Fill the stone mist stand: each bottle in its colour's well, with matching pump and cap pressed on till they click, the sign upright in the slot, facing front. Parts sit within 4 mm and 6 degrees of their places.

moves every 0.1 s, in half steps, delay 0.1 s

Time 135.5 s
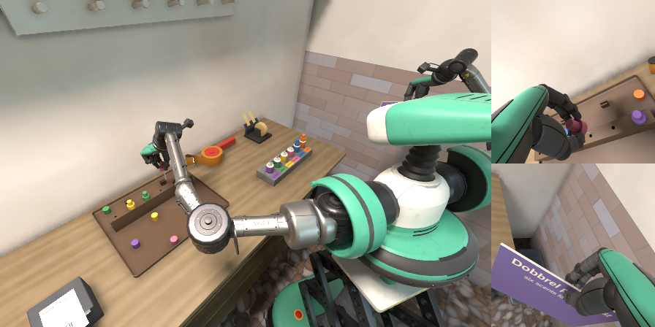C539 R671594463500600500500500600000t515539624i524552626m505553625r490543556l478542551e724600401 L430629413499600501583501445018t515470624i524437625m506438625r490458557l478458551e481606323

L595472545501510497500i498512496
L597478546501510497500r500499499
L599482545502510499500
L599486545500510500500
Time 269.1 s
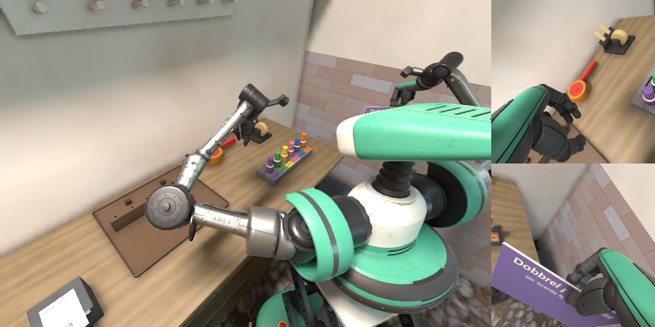C539 R650594451500600500500500600000t515539624i523552626m505553625r490543556l478542551e702601389 L496603408500600503537503407025t515473624i524433626m506433625r490460566l479461559e460598325

L428494428496504499500
L431498431496504499500
L444508444
L461516461498502501500
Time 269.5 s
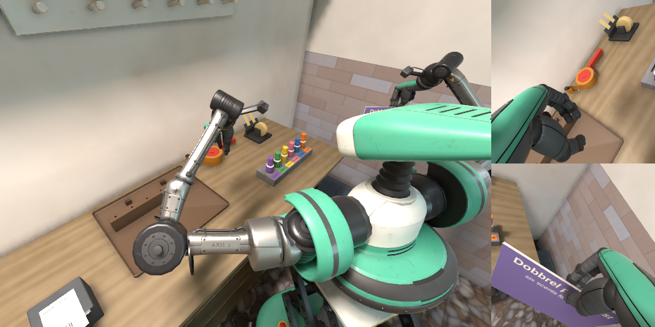C539 R650594450500600500500500600000t515539624i523552626m505553625r490543556l478542551e702601389 L482603394500600501534501406025t515473624i524433626m506433625r490460566l479461559e461602306

L480514480
hold
hold
hold
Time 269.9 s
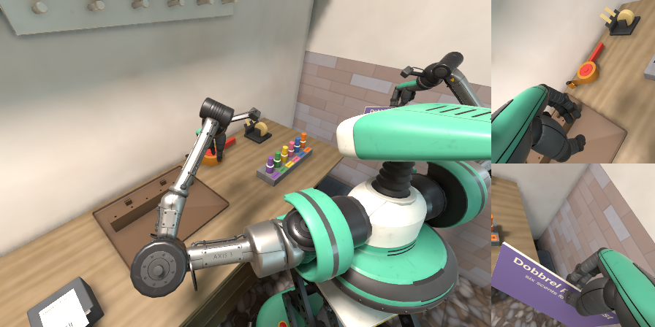C539 R650594451500600500500500600000t515539624i523552626m505553625r490543556l478542551e702601389 L479605392500600500534500406025t515473624i524433626m506433625r490460566l479461559e462603301

R476500504502494499500
R448500510502488499500
R421502516502482499500
R406502521502480499500
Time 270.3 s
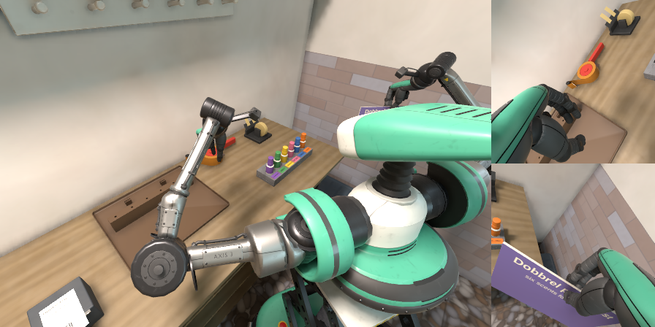C539 R640594453501600501492499600000t515539624i523552626m505552625r490543556l478542551e699598394 L479605392500600500534500406025t515473624i524433626m506433625r490460566l479461559e462603301

R397502522504478499500t501521491i497487494
R397502522504476501500
R397504520504476501500
R397504520504476501500e452476545
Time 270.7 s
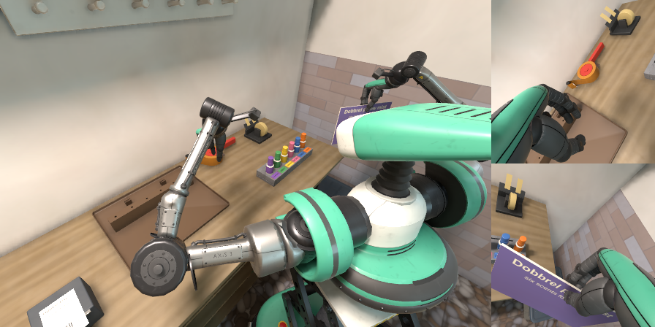C539 R618595458502600503475497597000t514539624i524551625m505553625r490543556l478542551e690593405 L479605392500600500534500406025t515473624i524433626m506433625r490460566l479461559e462603302

R397502522504476499500e447472542
R397502522504478499500
R397504522504478501500
R397502522504476501500
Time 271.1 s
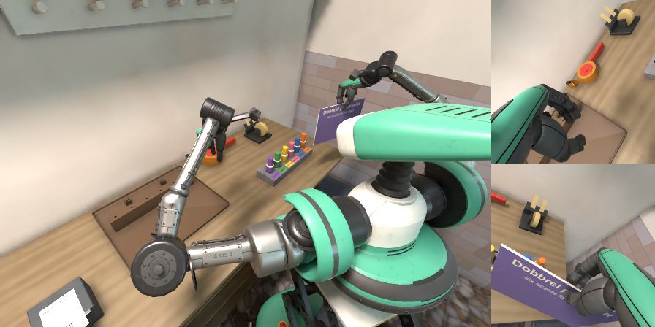C539 R596595463502600506459495591000t514539624i524551625m505553625r490543556l478542551e677588415 L479605392500600500534500406025t515473624i524433626m506433625r490460566l479461559e462603302

R399502521504476501500
R399502521504476501500
R397502522504476501500
R397502522504478501500
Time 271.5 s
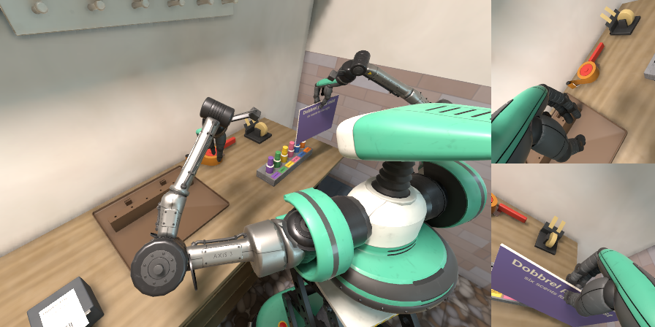C539 R574596468502600508444494582000t514539624i524551625m505553625r490543556l478542551e661585422 L479605392500600500534500406025t515473624i524433626m506433625r490460566l479461559e462603302

R397502522504478501500
R400504523506476500500
R406506521506476500500
R418512519504480501500
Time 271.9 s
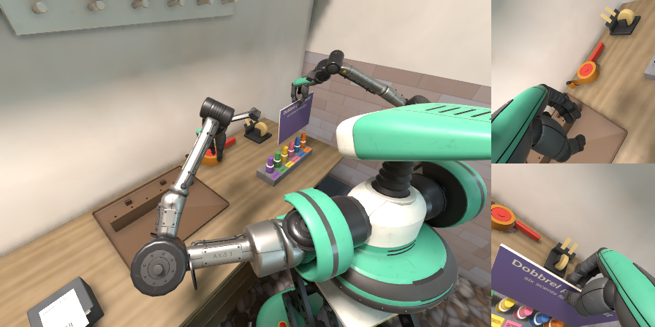C539 R553597472501599512430493571000t514539624i524551625m505553625r490543556l478542551e644585426 L479605392500600500534500406025t515473624i524433626m506433625r490460566l479461559e462603302

R445528513503488501500
R475542507t503521491m501489494
R497530503
R503510501m500490495
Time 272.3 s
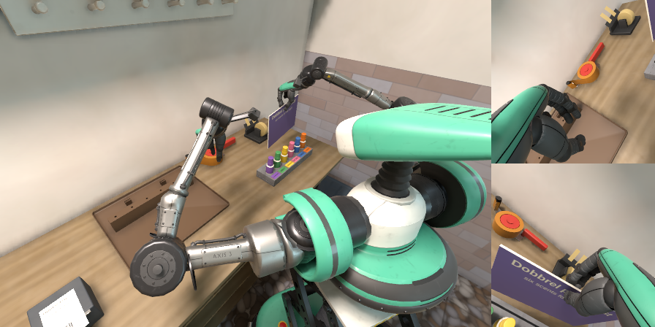C539 R545604474500599512426492567000t515539624i524551625m508552625r490543556l478542551e638587427 L479605392500600500534500406025t515473624i524433626m506433625r490460566l479461559e462603302

Rm498493496
hold
R502500499
R508508499503504501500m498491495
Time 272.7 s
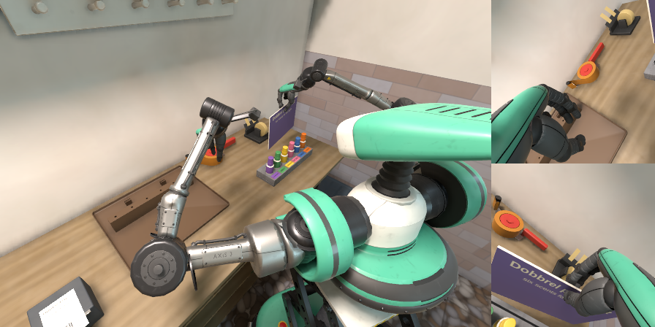C539 R545604474500599513427491567000t515539624i524551625m507553625r490543556l478542551e639588427 L479605392500600500534500406025t515473624i524433626m506433625r490460566l479461559e462603302

R513520502506510500500e521496499
R513534502506510498500e521504499
R511544500504508499500t504521491i497488495m499489494
R504560501
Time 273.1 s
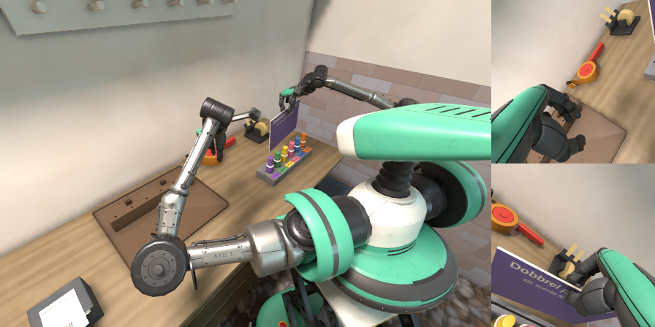C539 R548611475501599516431489572000t515539624i524551625m507553625r490543556l478542551e643589427 L479605392500600500534500406025t515473624i524433626m506433625r490460566l479461559e462603302

R502568499
R502562499
R502546499
R500524500
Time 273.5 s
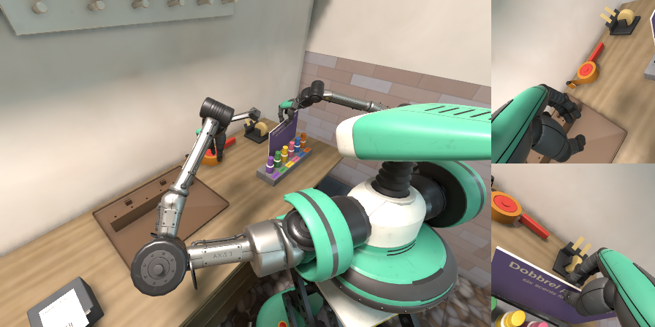C539 R548624475502599516431489572000t515539624i525551625m507553625r490543556l478542551e645594428 L479605392500600500534500406025t515473624i524433626m506433625r490460566l479461559e462603302

hold
hold
hold
hold
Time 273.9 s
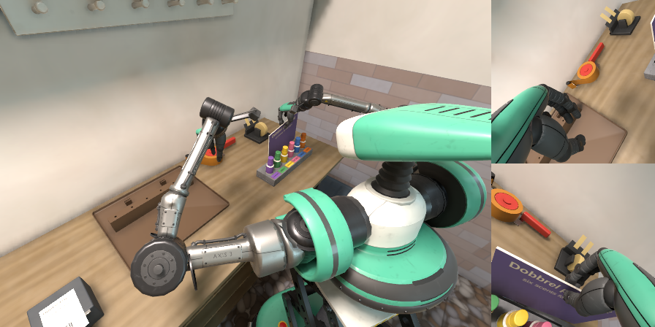C539 R548625475502599516431489572000t515539624i525551625m507553625r490543556l478542551e645595429 L479605392500600500534500406025t515473624i524433626m506433625r490460566l479461559e462603302

hold
R502498499
hold
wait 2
R499504498500504500500
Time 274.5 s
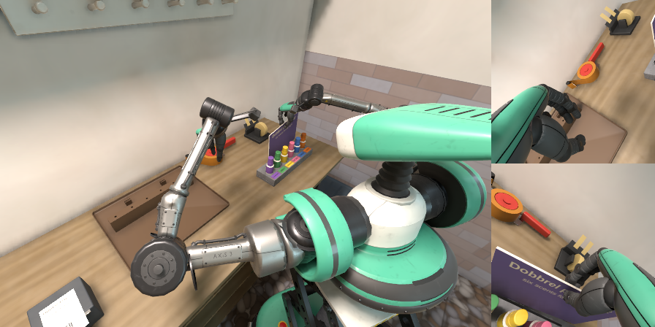C539 R548625475502599516431489572000t515539624i525551625m507553625r490543556l478542551e645595429 L479605392500600500534500406025t515473624i524433626m506433625r490460566l479461559e462603302

R497508499500506500500
R496512499499506498500t505521491
R498512501
R500510500500502500500
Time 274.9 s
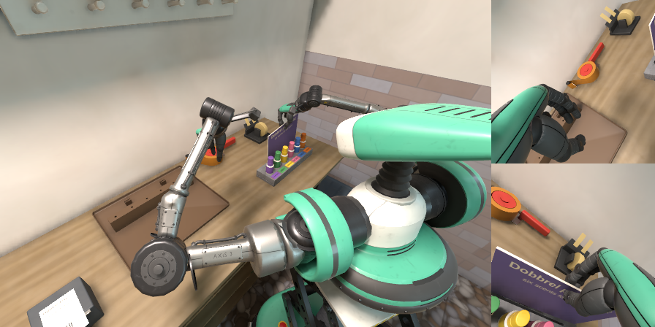C539 R547627475503599516434490574000t516539624i525551625m507553625r490543556l478542551e644595429 L479605392500600500534500406025t515473624i524433626m506433625r490460566l479461559e462603302

R501508497
R503504497
R505502496
R505502496
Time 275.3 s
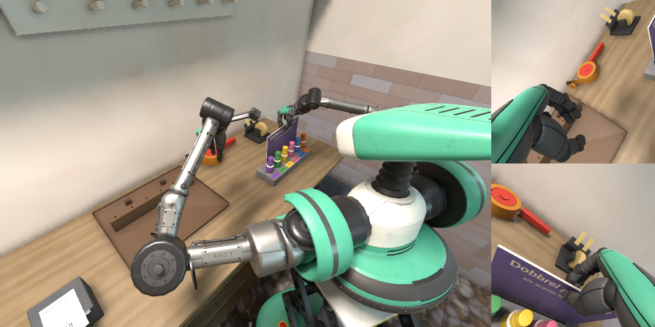C539 R548628474503599516434489575000t516539624i525551625m507553625r490543556l478542551e645596429 L479605392500600500534500406025t515473624i524433626m506433625r490460566l479461559e462603302

R505504496
R505504496
R504502494
R501504497
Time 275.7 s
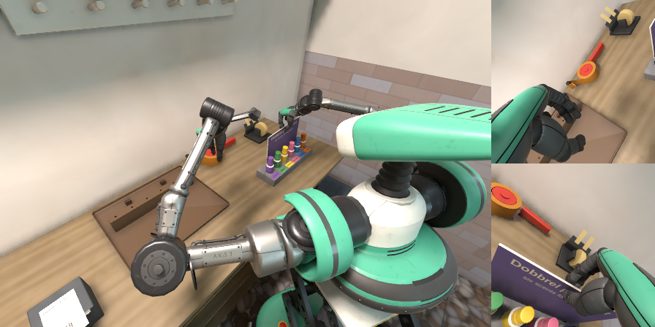C539 R549629474503599516434489575000t516539624i525551625m507553625r490543556l478542551e646596429 L479605392500600500534500406025t515473624i524433626m506433625r490460566l479461559e462603302

R496504501
hold
R498500501
hold
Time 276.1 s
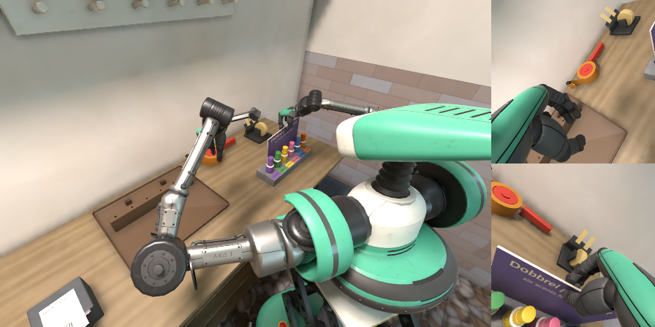C539 R548630474503599516434490575000t516539624i525551625m507553625r490543556l478542551e646596429 L479605392500600500534500406025t515473624i524433626m506433625r490460566l479461559e462603302

hold
R494500496498498501500
R488504491
R488508491498496501500
R494512494
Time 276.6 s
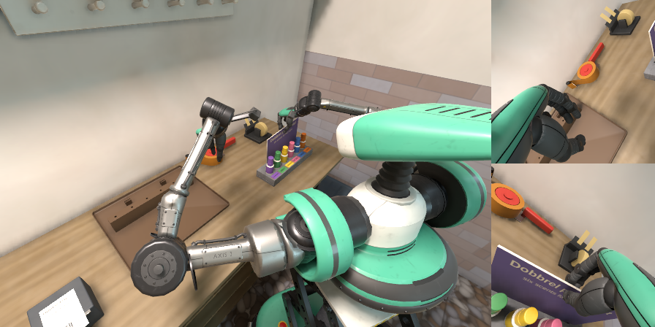C539 R547631473502599515434490574000t516539624i525551625m507553625r490543556l478542551e645597429 L479605392500600500534500406025t515473624i524433626m506433625r490460566l479461559e462603302

R499514498498498501500
R503518501498500501500
R504516505497500503500
R505512507495500504500
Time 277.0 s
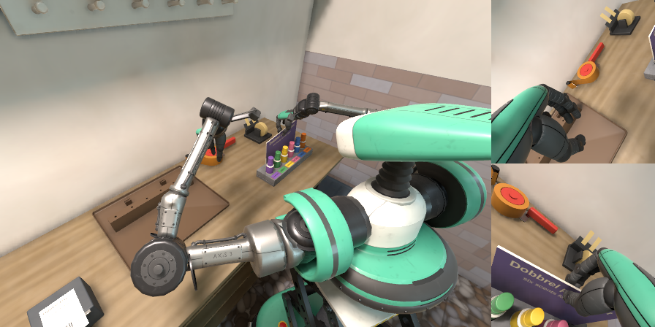C539 R547634473502599514433491573000t516539624i525551625m507553625r490543556l478542551e645599429 L479605392500600500534500406025t515473624i524433626m506433625r490460566l479461559e462603302

R505508509495500504500
R505506509495500504500
R505506509495500504500
R506506511498500505500t506522491
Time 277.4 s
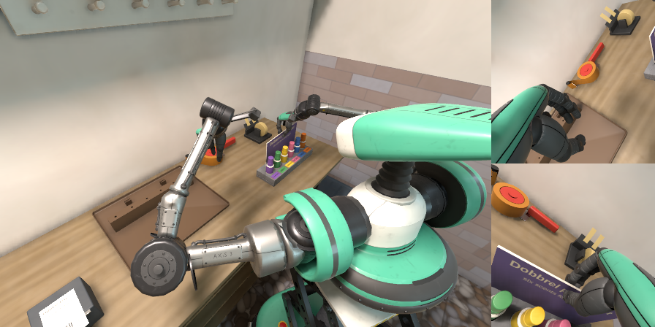C539 R547636474499599510433492574000t516539624i525551625m507553625r490543556l478542551e646600429 L479605392500600500534500406025t515473624i524433626m506433625r490460566l479461559e462603302

R506508511498500505500
R505506509495500504500
hold
R500500500
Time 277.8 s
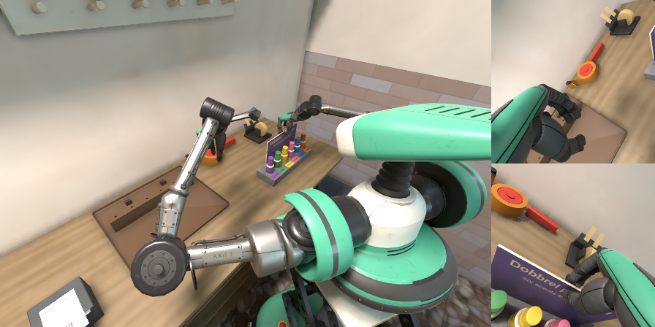C539 R548638476496600507433492574000t516539624i525551625m507553625r490543556l478542551e648602429 L479605392500600500534500406025t515473624i524433626m506433625r490460566l479461559e462603302

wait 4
R500498500t503511496i498494497m499494497
Rt500499500i500499500m500499500
R500496500i500501500m500501500
Rt500499500i500502500m500502500
Rt500499500i500502500m500503500
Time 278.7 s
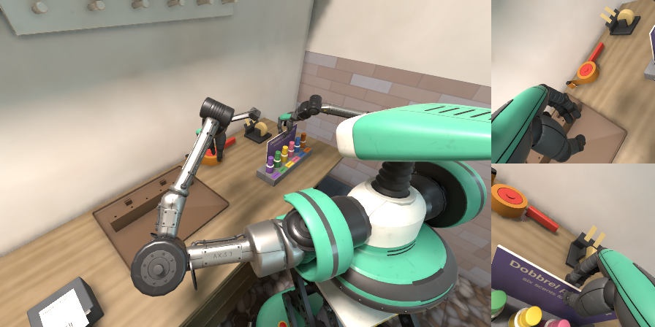C539 R548638476496600507433492574002t516537624i525553626m507555626r490543556l478542551e647602429 L479605392500600500534500406025t515473624i524433626m506433625r490460566l479461559e462603302

Rt500498500i500503500m500503500
R502498499t501499500i500501500m500501500
R502478499t500494500i500508500m500506500r500498502l500499502
R501452497t500499500i499504500m499501500r500497504l500499503
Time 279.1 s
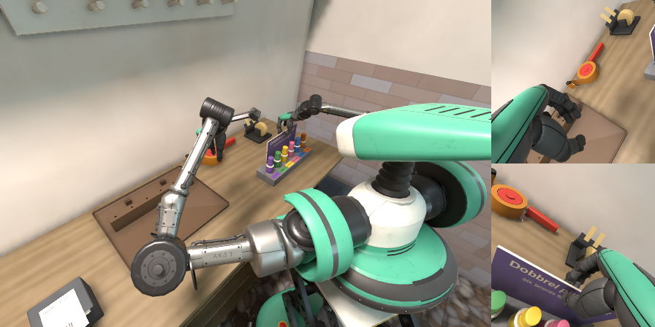C539 R548637476496600507433492574006t516535624i525555626m507557626r490543556l478542551e648601429 L479605392500600500534500406025t515473624i524433626m506433625r490460566l479461559e462603302

R515440478t499494500i499508500m499506500r500498506l501497504
R534446454t499490500i499510500m499509500l501499505
R554462432t499485500i500515500m500515500r500500503
R564480418t500484500i500516500m500516500r500500502l500500503
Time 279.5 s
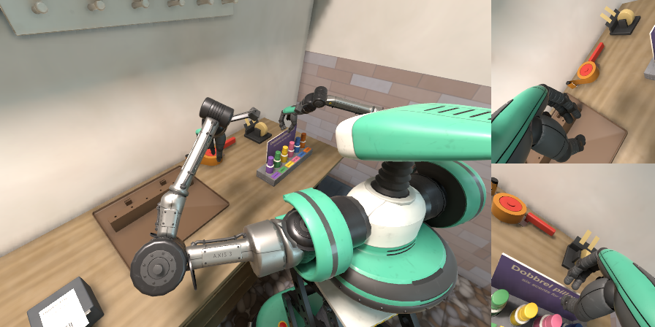C539 R553626470495600507433491574024t515527625i524566626m506566626r490541562l479539556e655597427 L479605392500600500534500406025t515473624i524433626m506433625r490460566l479461559e462603302

R567492413t500490500r500500502
R565496413r500500502l500500502e570494471
R555496427r500500502
R542498445r500500502
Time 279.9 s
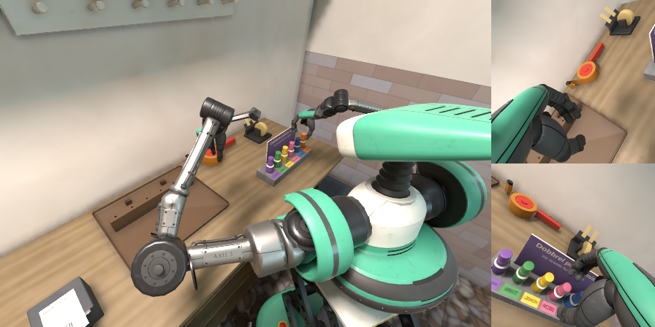C539 R568624450495600508433491574050t515514625i524579626m507579626r490540565l478539559e670596421 L479605392500600500534500406025t515473624i524433626m506433625r490460566l479461559e462603301

R525500468
R509500488
R501500497499500498500
hold
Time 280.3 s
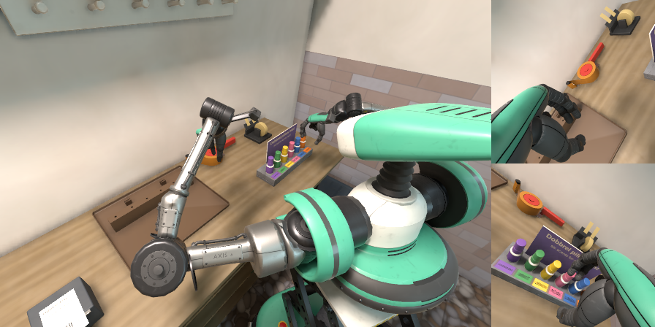C539 R571624446495600507433491574050t515514625i524580626m507579626r490540566l478539559e673596420 L479605392500600500534500406025t515473624i524433626m506433625r490460566l479461559e462603301

R500500500
R500500500
hold
hold
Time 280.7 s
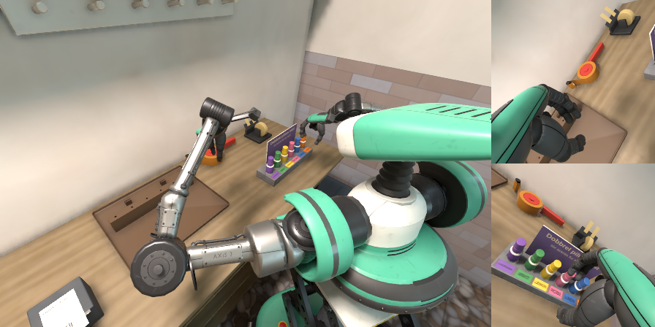C539 R571624446496600508433492574050t515514625i524580626m507579626r490540566l478539559e673596420 L479605392500600500534500406025t515473624i524433626m506433625r490460566l479461559e462603301

hold
hold
hold
hold
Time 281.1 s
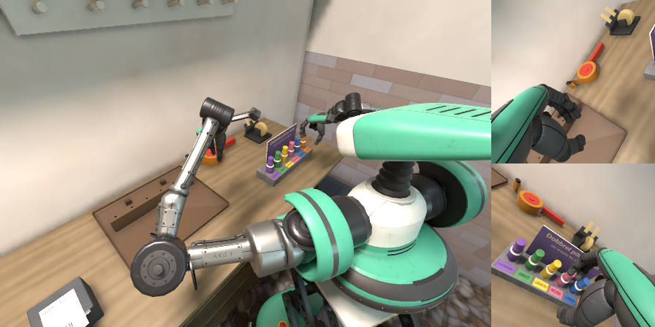C539 R571624446496600507433492574050t515514625i524580626m507579626r490540566l478539559e673596420 L479605392500600500534500406025t515473624i524433626m506433625r490460566l479461559e462603301

done
